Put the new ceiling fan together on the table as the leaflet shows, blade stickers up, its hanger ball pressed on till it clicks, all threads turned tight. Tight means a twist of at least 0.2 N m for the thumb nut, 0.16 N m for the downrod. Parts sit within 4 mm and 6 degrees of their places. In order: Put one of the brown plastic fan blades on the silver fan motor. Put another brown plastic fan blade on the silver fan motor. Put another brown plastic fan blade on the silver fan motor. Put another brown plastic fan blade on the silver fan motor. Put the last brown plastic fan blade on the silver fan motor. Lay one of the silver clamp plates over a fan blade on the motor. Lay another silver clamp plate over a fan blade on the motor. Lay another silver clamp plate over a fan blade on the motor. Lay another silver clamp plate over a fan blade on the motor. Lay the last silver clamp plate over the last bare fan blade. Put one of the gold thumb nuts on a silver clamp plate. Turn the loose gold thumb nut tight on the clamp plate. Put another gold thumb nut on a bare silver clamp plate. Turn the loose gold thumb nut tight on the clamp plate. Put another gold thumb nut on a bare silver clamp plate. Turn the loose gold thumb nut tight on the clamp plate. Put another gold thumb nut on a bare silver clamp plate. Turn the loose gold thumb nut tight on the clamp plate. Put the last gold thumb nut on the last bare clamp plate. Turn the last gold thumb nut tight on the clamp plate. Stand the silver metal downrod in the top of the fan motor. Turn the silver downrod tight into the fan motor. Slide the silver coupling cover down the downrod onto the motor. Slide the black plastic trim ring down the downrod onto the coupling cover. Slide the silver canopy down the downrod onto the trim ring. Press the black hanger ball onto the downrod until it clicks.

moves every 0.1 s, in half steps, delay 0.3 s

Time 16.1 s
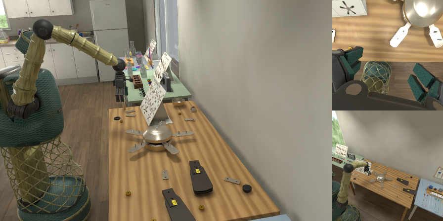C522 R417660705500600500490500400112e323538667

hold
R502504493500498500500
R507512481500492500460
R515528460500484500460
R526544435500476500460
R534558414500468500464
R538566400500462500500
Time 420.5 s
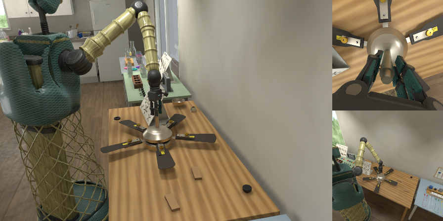C522 R475673671500600500458500409033e453520743

R499498498500396500500e501478468
R500498500498396501500
R498498501498396501500e501474462
R498498501500394500500
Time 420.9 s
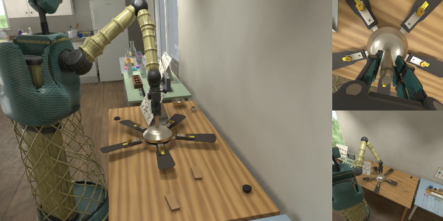C522 R475673671500600500534500406033e454516737

R497498499500392500500
R499500498500392500500e498472442
R501500502500392500500
R499498503500390500500e499468423
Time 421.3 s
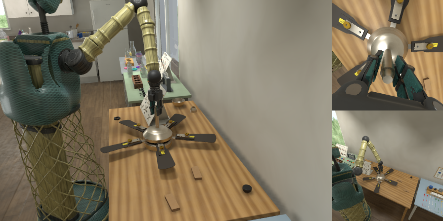C522 R475672671500600500591500459033e454511729

R498498501500388500500
R497500499500386500500e496470407
R500500500500386500500
R500498500500386500500e493480418
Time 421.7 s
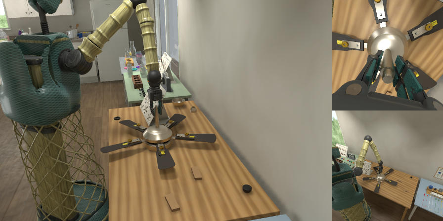C522 R475672672500600500592500539033e454504715

R498498501498386501500
R498498501500386500500
R498498501500386500500
R500500500500386500500
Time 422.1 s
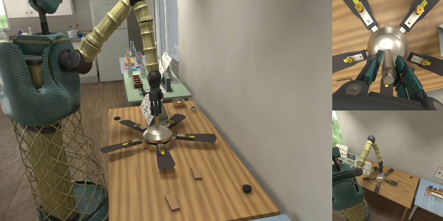C522 R475673671500600500530500595033e453499696

R500500500500386500500
R498498501500388500500
R498498501500392500500
R498498501498396501500
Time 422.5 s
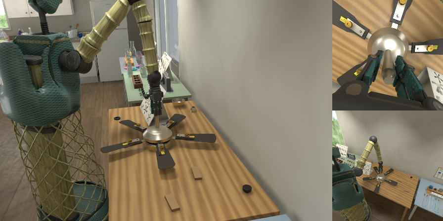C522 R475673671500600500447500585033e452497685

R498500501498396501500
R499500503500400500479
R501500502500436500500
R499498498500478500500
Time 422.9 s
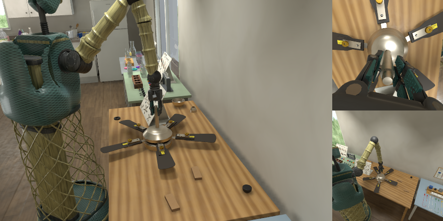C522 R475672671500600499402500520033e451497679

hold
R497498499500506500500
R497498499500544500500
R498498501500588500500
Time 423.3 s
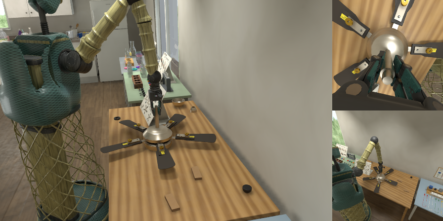C522 R475673672500600500402500481023e451497679

R498498501499612498500
R500498500499618498500
R499498498500616500500
R499498498500614500500
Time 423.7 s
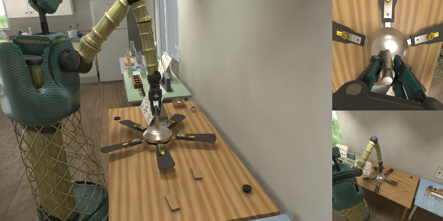C522 R475673672500600500403500524023e451497681

R500498500500614500500
R500498500500616500500e506512573
R499498498498616501500e505518582
R499498498497614499500
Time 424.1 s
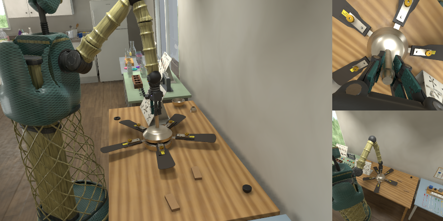C522 R475673672500600500455500589023e452498690

R499498498497616499500
R499498498498616501500e504536606
R499498498498612501500
R499498498498612501500e499538584
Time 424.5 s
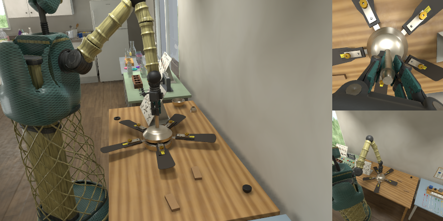C522 R475673672501600501539499592023e453501705

R499498496498608501500
R499498496498608501500e499534563
R499500498498606501500
R499500496499604503500e500528546
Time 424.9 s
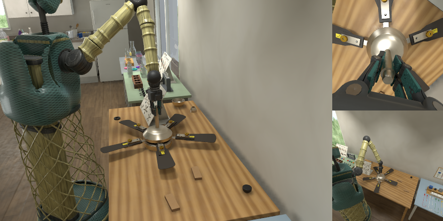C522 R475673672501600501595499532023e454508723

R499500496499606503500
R499500496498606501500e499524536
R497500499498604501500
R497500497500604500500
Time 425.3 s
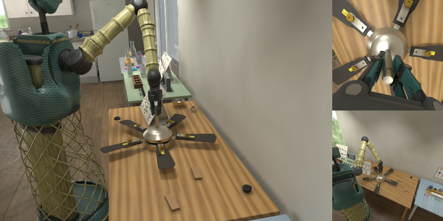C522 R475673672501600500590499456023e454515734

R497500499500606500500e499518523
R497500499500606500500
R497500497500604500500
R497500499500604500500e499516517
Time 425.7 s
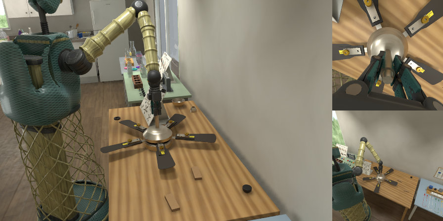C522 R475673672501600500532500405023e454519742

R497500499500604500500
R497500499500606500500
R497500499500604500500e502512512
R497500499500584500500
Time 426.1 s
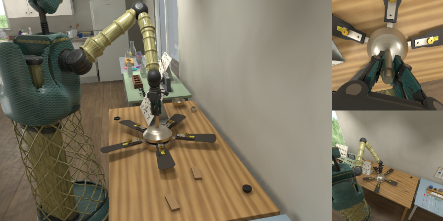C522 R475673672501600499456500410023e453523746

R497500499500544500500
R497500499500512500500
hold
hold
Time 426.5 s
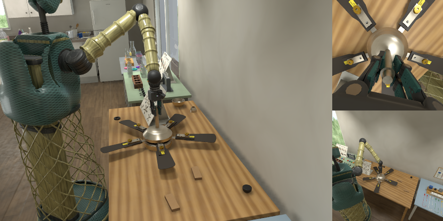C522 R475673672500600499410500457023e453525749

R497498499500498500511
R497498499500492500500
R497498499500456500500
R500500500500418500500e502488485
R501500502500400500500
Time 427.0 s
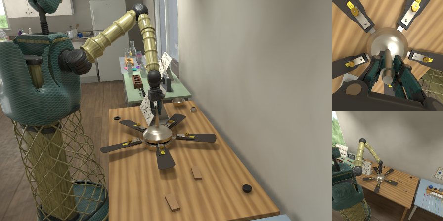C522 R475673672500600499409500459025e453525749

R500498500500396500500
R498498501500396500500e500486481
R498500501500396500500
R498500501500396500500e502484479
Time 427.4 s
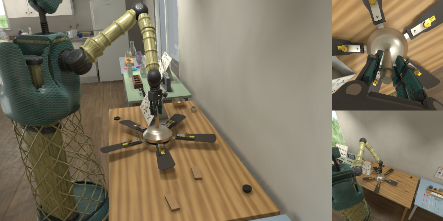C522 R475673672500600500440500420034e453523747

R498498501500396500500
R498498501500398500500e501482477
R500498500498398501500
R500498500500396500500e502480472
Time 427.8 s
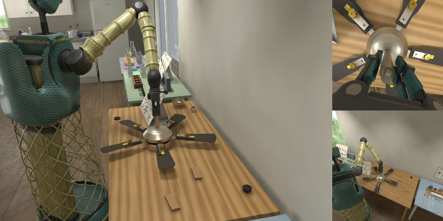C522 R475673672500600500514500401034e454520742

R498500501500396500500
R497500499500398500500e501476462
R500498500500396500500
R500498500500396500500e500472454
